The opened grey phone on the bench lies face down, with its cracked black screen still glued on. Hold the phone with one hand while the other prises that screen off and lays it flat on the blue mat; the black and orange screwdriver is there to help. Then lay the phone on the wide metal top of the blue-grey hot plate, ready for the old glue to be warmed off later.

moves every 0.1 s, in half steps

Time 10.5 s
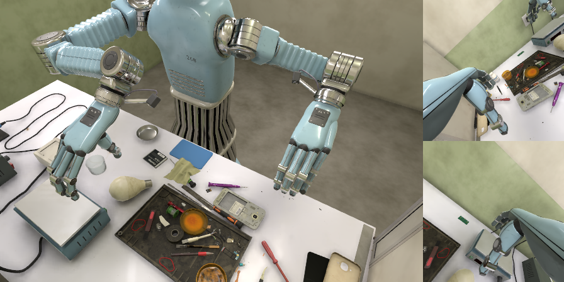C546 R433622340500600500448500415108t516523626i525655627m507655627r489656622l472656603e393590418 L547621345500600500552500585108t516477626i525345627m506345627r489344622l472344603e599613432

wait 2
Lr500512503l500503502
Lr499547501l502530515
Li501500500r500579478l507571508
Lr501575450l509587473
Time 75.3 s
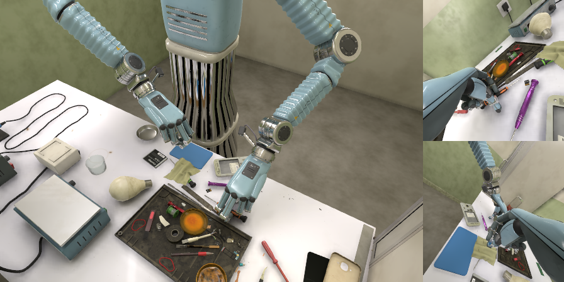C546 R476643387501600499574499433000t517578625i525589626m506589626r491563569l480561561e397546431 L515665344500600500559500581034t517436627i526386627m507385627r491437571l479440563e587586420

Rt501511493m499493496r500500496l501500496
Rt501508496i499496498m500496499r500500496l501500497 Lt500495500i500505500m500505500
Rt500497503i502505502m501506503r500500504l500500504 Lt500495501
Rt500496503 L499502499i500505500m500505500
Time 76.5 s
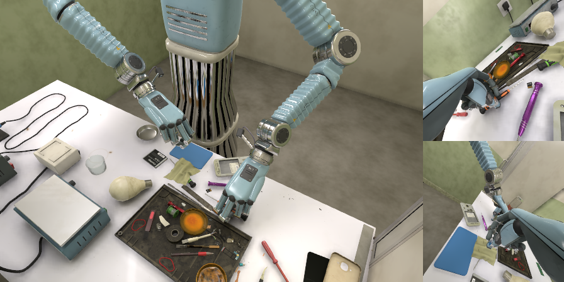C546 R476643387501600499574499433002t516575627i526594628m507593627r491563571l480561563e397546431 L514665342500600500559500581010t516427627i526401627m507400627r491437571l479440563e585586418

Rt500505498i498494498m499495498r499500497l500500497 Lt501486496i499503499m499503498r500500497l501500497
Rt501512495i497491496m499491496r499499496l501500496 Lt502478492i498506498m499506497r500501496
Rt501513495i498492497m499492497 Lt502480492i498510497m499510496l501500496
Rt501508496i499495498m500496498r500500496l501500496 Lt502483493r500500496l501500496
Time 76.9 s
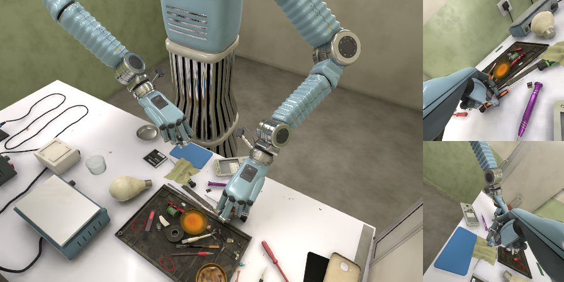C546 R476643387501600499574499433000t516580625i524589626m506587625r490562568l480561559e397546431 L514666342500600500559500581006t516421626i525399627m507398627r491438568l480440559e585586418

Rt501502498i500498499m500499500r500500496 Lr499500496
Rt500497499i500501501m500502501r500500496l501500497 Lr499500496l501500497
Rt500494500i501504501m500504502r500500496l501500497 Lr499500496l500500497
Rt500495501i501504502m500505502r500500496l500500497
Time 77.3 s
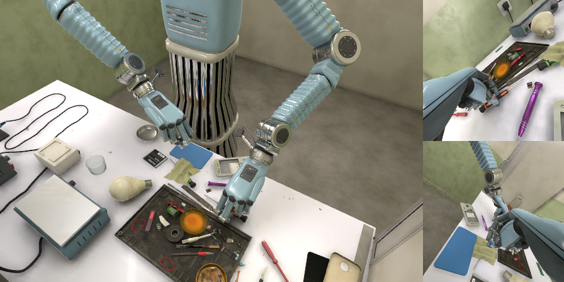C546 R476643387501600499574499433000t516576624i525591626m506590626r491562563l479561555e397546431 L514666342500600500559500581006t516421626i525399627m507398627r491438563l479439555e585586418

Rt500499501i501501501m500502501r499501497l500501498 Lr500500496l500500497
Rt501507498i499496499m500496499r499502499
Rt501515494i497491496m500492496r499502499 Lr500499498l501499497
Rr500502498l501501498 L500498500
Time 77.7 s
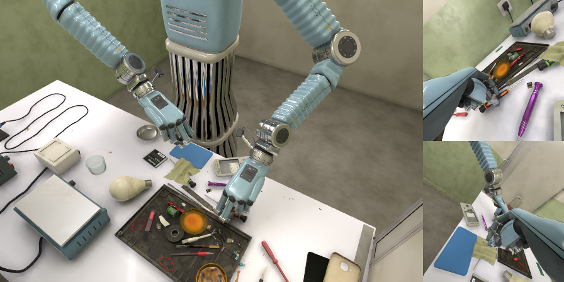C546 R476643387501600499574499433000t516581623i524589626m506588625r490563561l479562554e397546431 L514666342500600500559500581006t516421626i525399627m507398627r491438560l479439552e585586418

Rt501507496i499496498m500496498r500501497l500501497 L500482500r499498499l500499498
Rt500502499i500498499m499499500r500500497 L500462500
Rt500497500i501501500m499502501r500501497l499501497 L499448501
Rt499493502i501503501m500504502r500501497 L499446501r499498499
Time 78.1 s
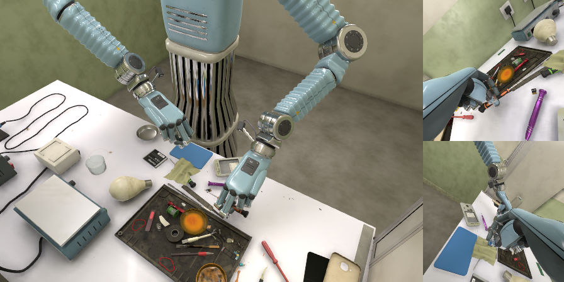C546 R476643387501600499574499433000t516579623i525590626m506589625r491564557l477563550e397546431 L514657342500600500559500581006t516421626i525399627m507398627r490437559l478438551e588583418

Rt500493502i501503501m500505502r500502499l500500499 L499452501
Rt500495502m500503501r500500503l501499503 L500462500
Rt501504499i499498499m500498499r500499506l502498505 L500476500
Rt501511496i498493498m500493497
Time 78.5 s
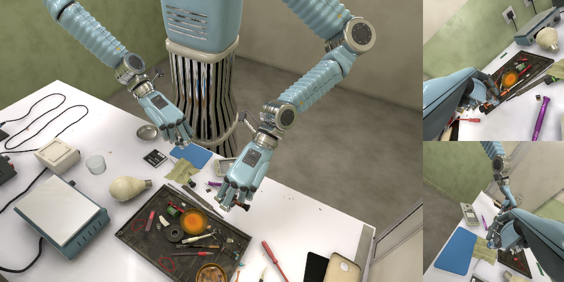C546 R476643387501600499574499433000t517576624i525591626m506591626r491564560l478562553e397546431 L514650342501600500559500581006t516421626i525399627m507398627r490436558l478438551e591578417

Rt501514494i498492497m499491496r500500501l501500500
Rt501510496m499494498r500501498l500501498
Rt501505498i499497499m500498499r500500497l500501497 L501500504499498501500
Rt500499500i499500500m501501501r500500497l499501497 L516502518500490503500
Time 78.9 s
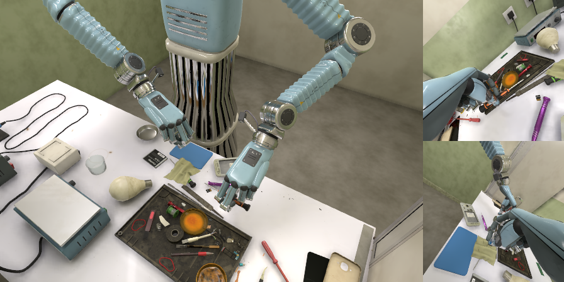C546 R476643387501600499574499433000t517581623i525589626m506588625r491564559l478563552e397546431 L514651343500600499558501582006t516421626i525399627m507398627r490436558l478438551e591578417

Rt500495501i500502501m501504501r500500497l499501497 L534504537500482503500
Rt499493503i501504502m500505502r500501497l499501497 L552506558500474506500
Ri501503501r500501501l501499501 L567506575499468507500
Rt500499500i501500500m500500501r500500505l502498504 L572508580499464507500
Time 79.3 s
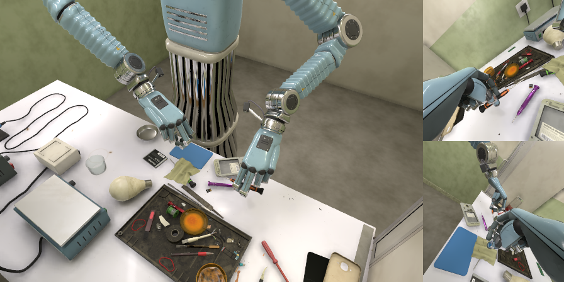C546 R476643387501600499574499433003t516574626i525593627m506593627r491565557l477563550e396546431 L526652356495600499540503592006t516421626i525399627m507398627r490436558l478438551e594583438

R501498501500498500500t501508497i499495498m500495498l502498505 L575508580500462506500
R510502496501492501500t502514494i498491497m500491496r500500502l501500502 L575508580500462506500
R521506493501484501500t501512495r500500499l500501499 L575508580499462507500e465500643
R535508490500476503500t501507497i498496498m499496498r500500497l500501497 L577508582499462507500e455492636
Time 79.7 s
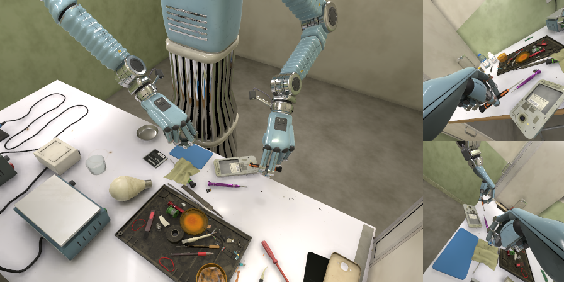C546 R479644386500600500580500440000t516581623i525589626m507588625r491564560l478562553e398546430 L542653373491599496512505599006t516421626i525399627m507398627r490436558l478438551e589585470

R542510489500470506500t500502499i499499500m499499500r499500497l500501497 L574508582500462506500e446486627
R547512487501466504500t500498501i500501501m500502501r499500497l500501497 L574510582500462506500e437480617
R548512486501466504500t500494502i501503501m501504502r500501497l499501497 L572510580499464507500
R548512486500466503500t500494502i501504501m501504502r500501499l500500499 L568514576500466506500
